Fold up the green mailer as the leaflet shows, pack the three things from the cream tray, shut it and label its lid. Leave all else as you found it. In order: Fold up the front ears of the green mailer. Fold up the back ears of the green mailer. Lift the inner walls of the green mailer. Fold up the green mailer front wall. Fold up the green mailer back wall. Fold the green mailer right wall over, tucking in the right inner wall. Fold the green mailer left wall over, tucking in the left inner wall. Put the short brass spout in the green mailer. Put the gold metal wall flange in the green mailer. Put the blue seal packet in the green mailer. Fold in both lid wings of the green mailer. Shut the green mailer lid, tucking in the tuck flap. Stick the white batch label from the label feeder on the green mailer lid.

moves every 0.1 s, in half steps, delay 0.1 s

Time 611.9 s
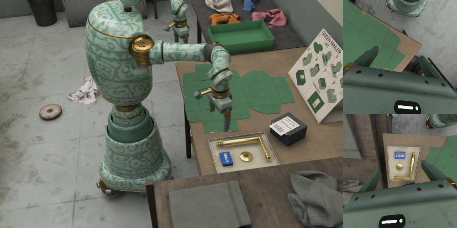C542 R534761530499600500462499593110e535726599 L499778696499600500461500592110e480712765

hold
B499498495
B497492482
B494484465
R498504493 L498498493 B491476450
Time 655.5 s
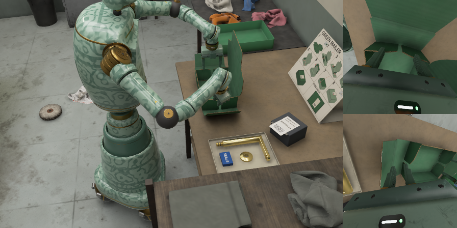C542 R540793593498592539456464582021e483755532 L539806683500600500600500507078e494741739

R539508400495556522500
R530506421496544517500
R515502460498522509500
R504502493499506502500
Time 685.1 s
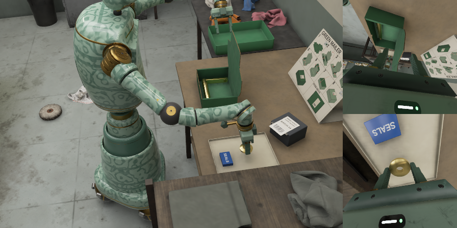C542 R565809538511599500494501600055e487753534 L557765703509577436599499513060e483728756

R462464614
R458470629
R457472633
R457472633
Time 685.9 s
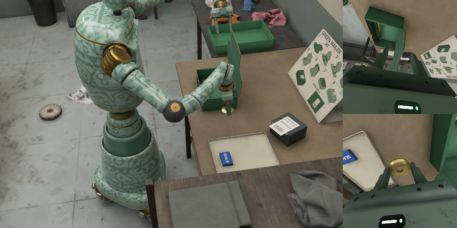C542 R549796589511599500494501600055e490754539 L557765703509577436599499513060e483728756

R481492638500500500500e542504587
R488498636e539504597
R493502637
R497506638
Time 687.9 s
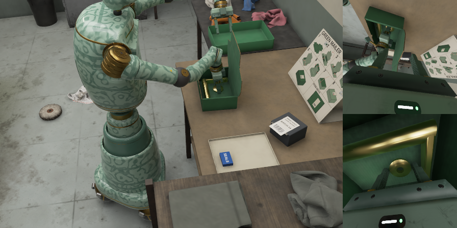C542 R546822658511599500494501600065e496758602 L557765704509577436599499513060e483728756

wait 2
R493448502
R488400498502500501521
R487386481
R488408459
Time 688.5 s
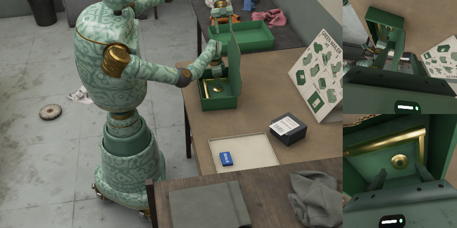C542 R544807657511599501494500600086e499756596 L557765704509577436599499513060e483728756

R493440421
R495468384
R497486362
R498488358
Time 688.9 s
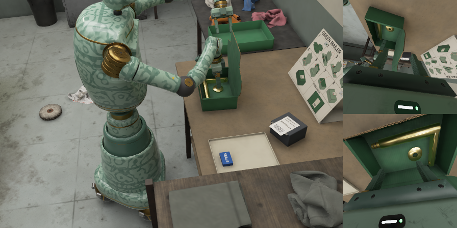C542 R544798640511599501494500600086e501756582 L557765704509577436599499513060e483728756

R497490360499496504500
R496492361498492506500
R496500364499492504500
R498508368e455504408
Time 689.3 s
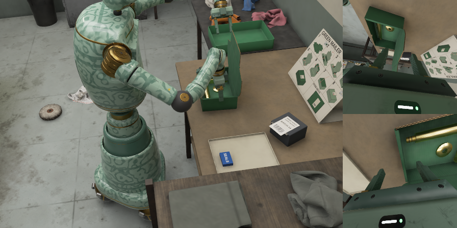C542 R543797611510600501491500600086e498756556 L557765704509577436599499513060e483728756

R498512368e450506417
R498512371499500502500e447502422
R498512371499498502500e448496428
R498510371e449492434
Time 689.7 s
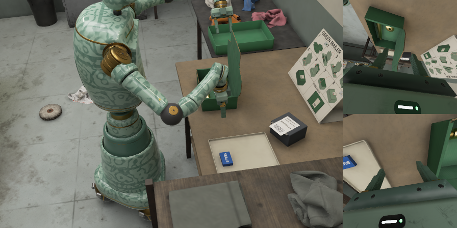C542 R543799584509600501489500599086e487757538 L557765703509577436599499513060e483728756

R498510371e449490439
R498512374499498502500e453488448
R498512374e455486454
R498510374e460486461
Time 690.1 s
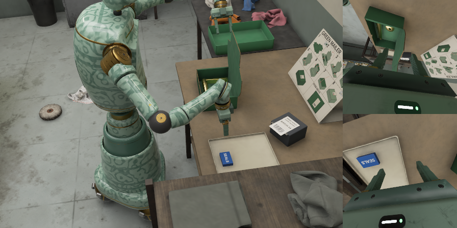C542 R543802558508600501487500599086e476755525 L557765703509577436599499513060e483728756

R498510374
R498510381500498500500
R497506425
R499502473
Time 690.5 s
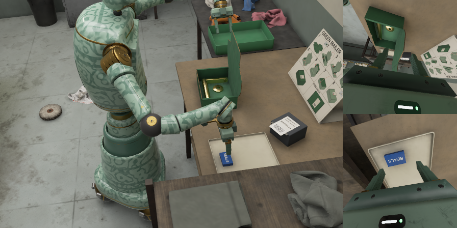C542 R543804532507600501487500599086e469752518 L557765703509577436599499513060e483728756

hold
R500498503
hold
hold
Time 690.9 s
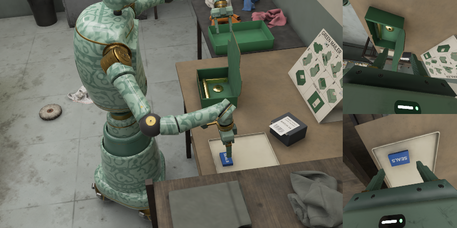C542 R543804531507600501486500599086e468752517 L557765704509577436599499513060e483728756

R500534500
R501568498
R501572498
R500552497
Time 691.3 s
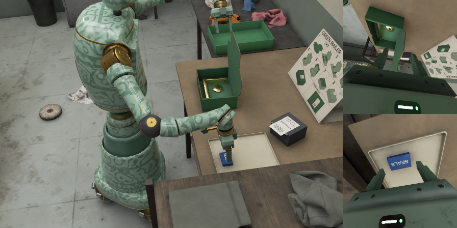C542 R543813531507600501487500599086e468755519 L557765703509577436599499513060e483728756

R498538499
R498534499
R500520500
hold
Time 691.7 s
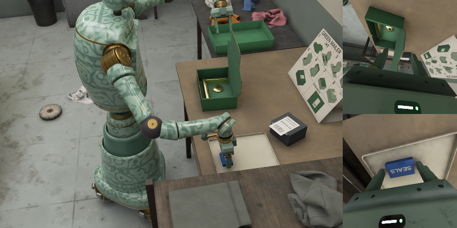C542 R543821531507600501486500599086e468758521 L557765703509577436599499513060e483728756

hold
R499498502500502500497
hold
R500500500500500500497
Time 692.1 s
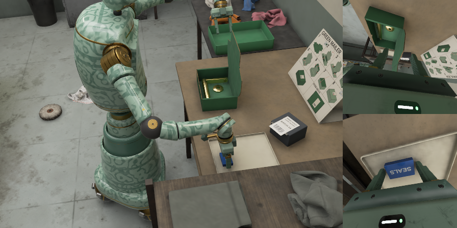C542 R543822531507600501487500599083e468759521 L557765703509577436599499513060e483728756

hold
R498498499500500500497
hold
R500500500500500500497
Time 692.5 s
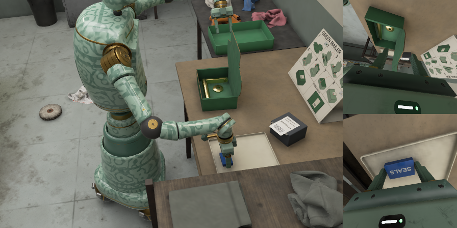C542 R543821531507600501487500599077e468759521 L557765703509577436599499513060e483728756

R499500502
R499498502500500500497
R498498499
R498500499500500500497
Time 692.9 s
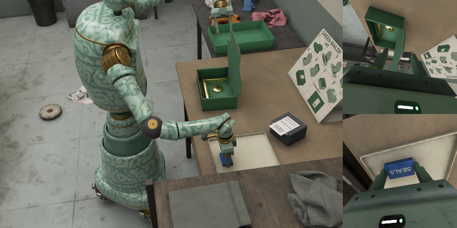C542 R543822531507600501487500599071e468759521 L557765703509577436599499513060e483728756

hold
R500500500500500500497
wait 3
R499462502
R499426507
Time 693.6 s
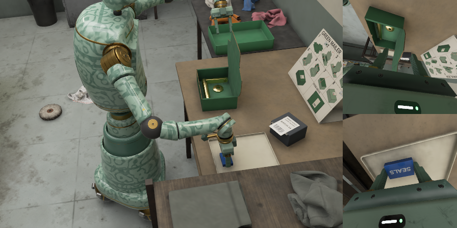C542 R543822531507600501487500599069e468759522 L557765703509577436599499513060e483728756

R500416531
R500432560
R503452593
R502468619500502500500
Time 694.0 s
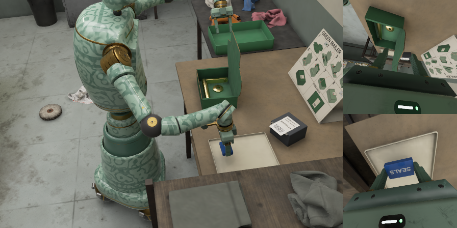C542 R543807537507600500487500599069e469754519 L557764703509577436599499513060e483728756

R502476635
R501478639e552514554
R501478639e557512563
R503478638e559506567
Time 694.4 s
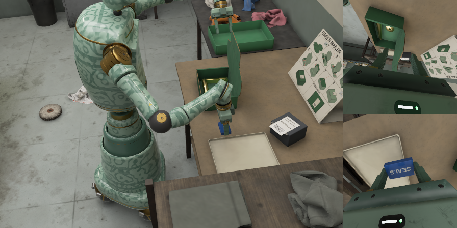C542 R544801564508600500488501599069e478755527 L557765703509577436599499513060e483728756

R503478638500502500500e562500572
R503478638e561496580
R504478636e558494587
R503482638502502501500e553492596
